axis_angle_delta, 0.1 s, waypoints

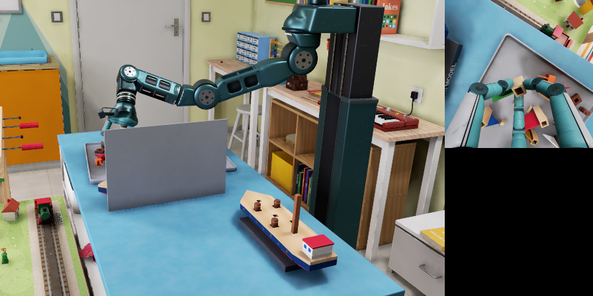R 703 43 84, 25 5 -97, 14 -99 -1, 19, tips 0 -19 152, 15 9 151, -15 8 152. Base. Camera 690 1544 624, -21 -92 -34, -98 21 3

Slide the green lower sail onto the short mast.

position: 2.8 3.1 3.5; rotation: -0.30 -0.75 0.59 18.8; gripper: 0.4; thumb: 0.0 0.9 -0.4; index: -0.6 -0.4 -0.3; middle: 0.8 -0.5 -0.4
base: 0.0 0.0 0.0
